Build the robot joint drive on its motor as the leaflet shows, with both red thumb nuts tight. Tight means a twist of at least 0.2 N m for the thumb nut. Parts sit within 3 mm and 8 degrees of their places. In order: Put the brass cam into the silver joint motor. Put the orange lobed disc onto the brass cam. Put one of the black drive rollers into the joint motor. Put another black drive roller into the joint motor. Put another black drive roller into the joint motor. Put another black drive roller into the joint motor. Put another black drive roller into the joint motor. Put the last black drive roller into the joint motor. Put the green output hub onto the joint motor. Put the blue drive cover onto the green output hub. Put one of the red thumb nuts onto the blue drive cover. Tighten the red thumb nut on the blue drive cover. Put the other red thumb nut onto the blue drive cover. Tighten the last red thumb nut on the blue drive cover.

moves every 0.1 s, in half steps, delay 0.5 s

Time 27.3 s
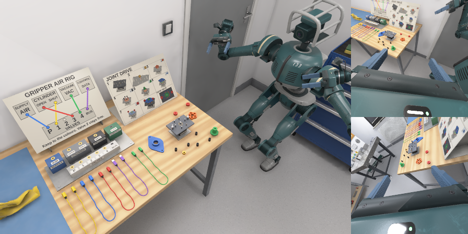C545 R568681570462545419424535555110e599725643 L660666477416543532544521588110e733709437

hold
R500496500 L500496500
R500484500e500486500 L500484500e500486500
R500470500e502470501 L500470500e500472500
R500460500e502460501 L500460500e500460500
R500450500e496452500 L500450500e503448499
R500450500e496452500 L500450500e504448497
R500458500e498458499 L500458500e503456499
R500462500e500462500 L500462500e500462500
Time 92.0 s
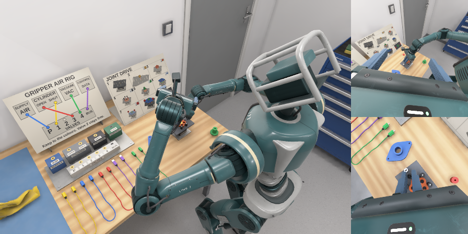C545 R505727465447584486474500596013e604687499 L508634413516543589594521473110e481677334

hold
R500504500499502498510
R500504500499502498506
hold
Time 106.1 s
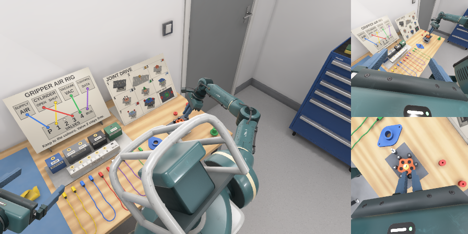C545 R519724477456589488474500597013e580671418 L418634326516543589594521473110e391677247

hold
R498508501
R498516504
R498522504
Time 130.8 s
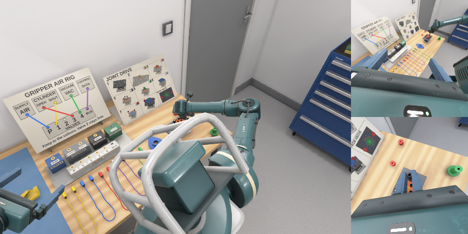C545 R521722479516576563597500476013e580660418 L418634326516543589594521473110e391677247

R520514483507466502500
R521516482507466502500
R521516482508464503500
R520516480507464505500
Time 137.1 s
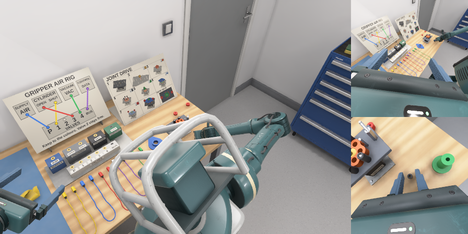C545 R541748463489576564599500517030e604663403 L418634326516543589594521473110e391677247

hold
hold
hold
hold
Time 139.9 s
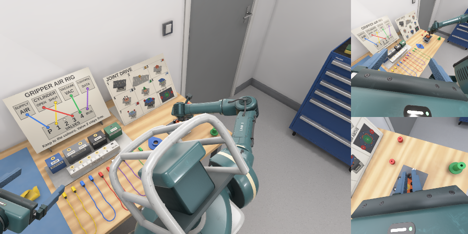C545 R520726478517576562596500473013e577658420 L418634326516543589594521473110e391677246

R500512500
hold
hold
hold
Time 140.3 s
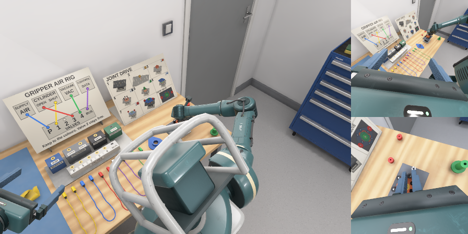C545 R519729478517576563596500473013e576660420 L418634326516543589594521473110e391677246

R500498500500500500510
R500498500500500500506
hold
hold
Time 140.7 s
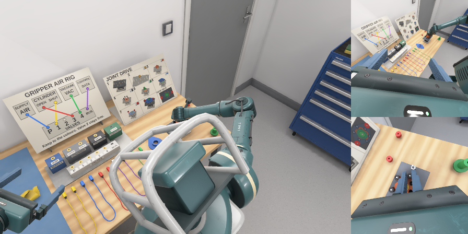C545 R520733478517576562596500473013e575660420 L418634326516543589594521473110e391677246

hold
hold
R503478500
R511456501500498500500
R541452504500492500500
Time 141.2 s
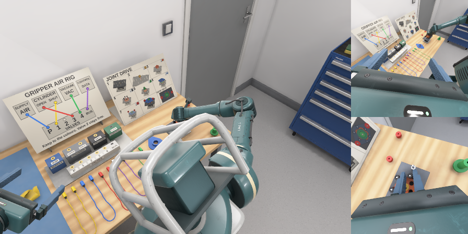C545 R519732478517576562596500473019e575660420 L418634326516543589594521473110e391677246

R573464508500488500523
R593490510498484501500
R599514510498482501500
R599528510500482500500
R600532511500484500500
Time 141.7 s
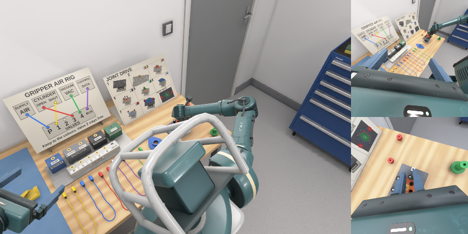C545 R521728478517576563597500474019e577659419 L418634326516543589594521473110e391677246

R600530511500484500500
R600530509500484500500
R599530507500484500500e547518441
R599528510500482500500e539518448
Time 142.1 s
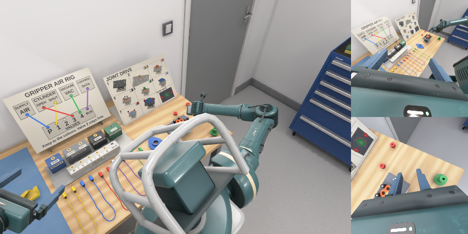C545 R539724480509576564599501485041e597661409 L418634326516543589594521472110e391677246

R599528510500482500500
R601530510500484500500
R600530511500484500500
R599530510500482500500e508502485
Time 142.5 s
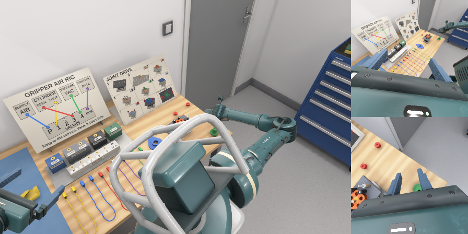C545 R559730482502576565600500496042e611665396 L418634326516543589594521472110e391677246

R594528508500484497500e503508495
R590528509500486497500e499518498
R573526508500488500500
R553522507500490500500
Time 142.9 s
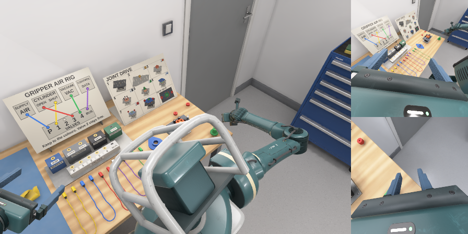C545 R584738484493577564599500511042e617667386 L418634326516543589594521473110e391677246

R530514504502494499500
R510506502
hold
hold
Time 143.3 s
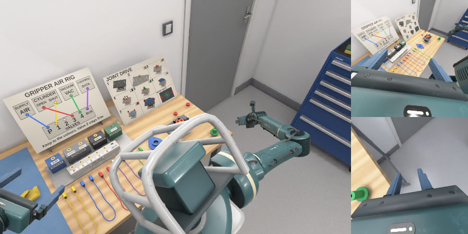C545 R602744485486577563598500521042e618669384 L418634326516543589594521473110e391677246

R485484495
R468468488
R441462477498502501500
R416462470498504501500e514468480
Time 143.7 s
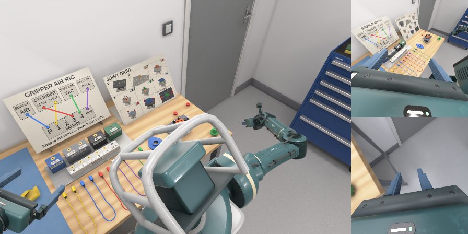C545 R612748486482576562596500527042e617673385 L418634326516543589594521473110e391677246

R403466467500504500500e509476487
R402470466500506500500e506486489
R402476466498506501500e502498496
R402482466498506501500e497506505
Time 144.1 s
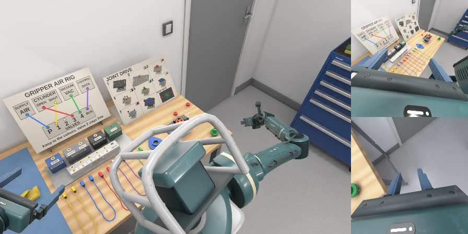C545 R610745486483576562596500527042e619671383 L418634326516543589594521473110e391677246

R400490464498506501500e492506515
R406498465500506500500
R432510477
R463520487
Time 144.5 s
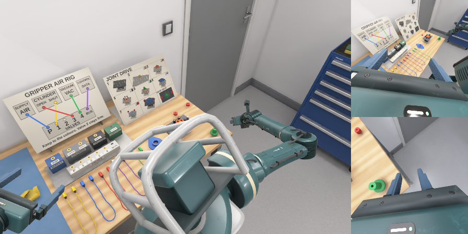C545 R589737478485577562597499524042e621665379 L418634326516543589594521473110e391677246

R483516493
R495506497498500501500
hold
hold
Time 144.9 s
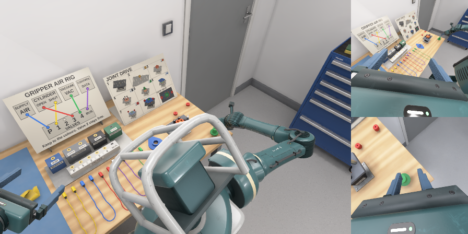C545 R570734472488577563598500520042e619666382 L418634326516543589594521473110e391677246

R503512500
R503524500
R501528502
R501526502
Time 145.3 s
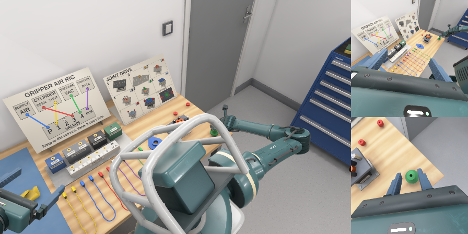C545 R562737469488577563598500519042e618666385 L418634326516543589594521473110e391677246

R502524499
R502522499
hold
R500504500
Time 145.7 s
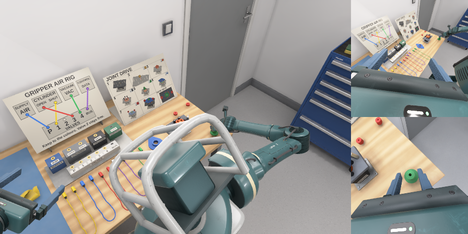C545 R563739469488577563598500519042e617666386 L418634326516543589594521473110e391677246

hold
R499500498500500500460
R500500500500500500460
R500500500500500500463
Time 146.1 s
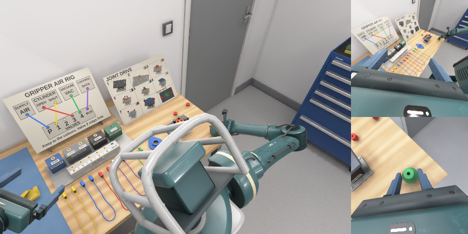C545 R563744469488577563598500519042e616666389 L418634326516543589594521473110e391677246

hold
hold
hold
hold
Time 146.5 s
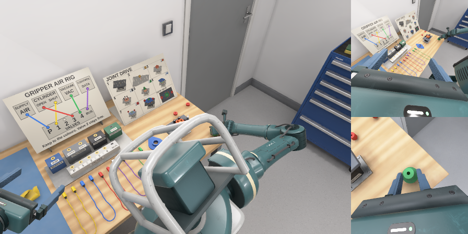C545 R563745469488577563598500519032e615666389 L418634326516543589594521473110e391677246

hold
R487484491500496500500
R469468479500490500500
R445464461500482500500
R423466445500476500500
R414468440500472500500e500502500
R412468438500470500500e497504505
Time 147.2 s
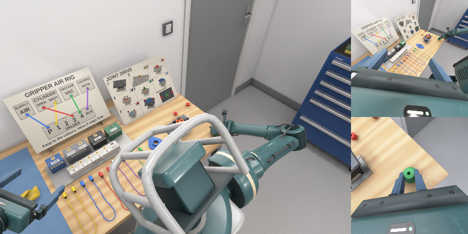C545 R563745469488577563598500519025e615666389 L418634326516543589594521473110e391677246

R411470437498470501500e492502512
R412470436498472501500
R412472436500472500500
R412474436500470500500
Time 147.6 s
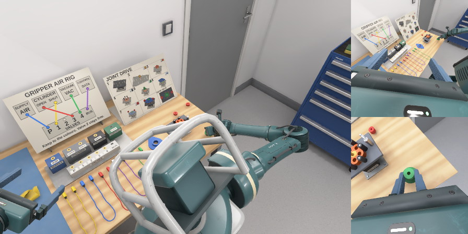C545 R553739463482577561596500528025e617665387 L418634326516543589594521473110e391677246

R412474436498470501500
R412474436498470501500
R411474434500470500500
R413476433500472500500
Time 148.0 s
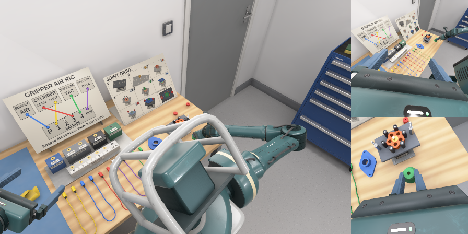C545 R534732450469577556587500549025e615666390 L418634326516543589594521473110e391677246

R414478434500472500500e435486556
R414478434500470500500e427482553
R414480434498470501500e418478549
R413482433498470501500e410480546
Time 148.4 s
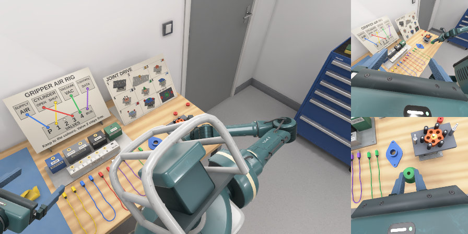C545 R512725434456577546572500569025e608664399 L418634326516543589594521473110e391677246

R411482434501470502500e403482541
R414482434501470502500e401480533
R414484434500470500500
R418486436500472500500
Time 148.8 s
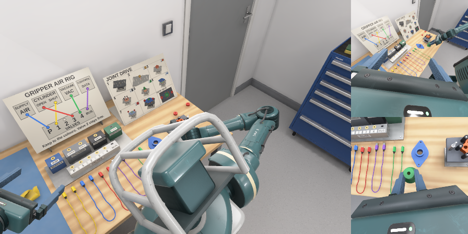C545 R492720419447577536555499583025e594662411 L418634326516543589594521473110e391677247

R434492448498478501500
R454496463498484501500
R479498481
R493500495
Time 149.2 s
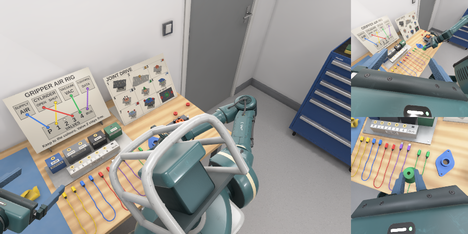C545 R475717407441577524538499593025e573657421 L418634326516543589594521473110e391677246

hold
hold
hold
hold
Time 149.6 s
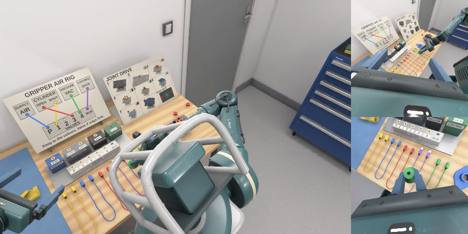C545 R457715394437577512518500598025e555655424 L418634326516543589594521473110e391677246

B500499500
B501497500
B501494500
B501490500
B502487500
B503484500
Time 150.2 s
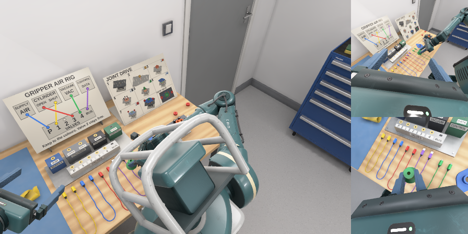C545 R457715393437577511518500598025e554656424 L418634326516543589594521473110e391677246

B504481500
B504478500
B504475500
B504473500
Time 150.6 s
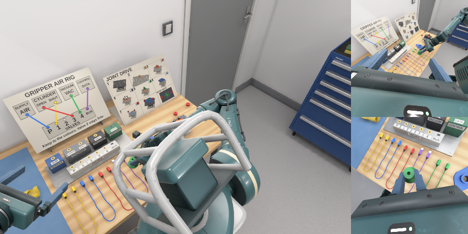C545 R459715395437577511518500598025e556656426 L420634328516543589594521473110e393677248

B505471500
B506469500
B506467500
B506465500
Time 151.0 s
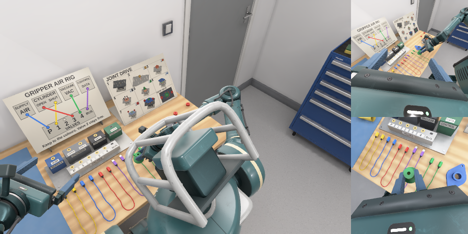C545 R465715402437577511518500598025e561656432 L426634335516543589594521473110e398677255

B506464499
B506463499
B507462500
B507461500
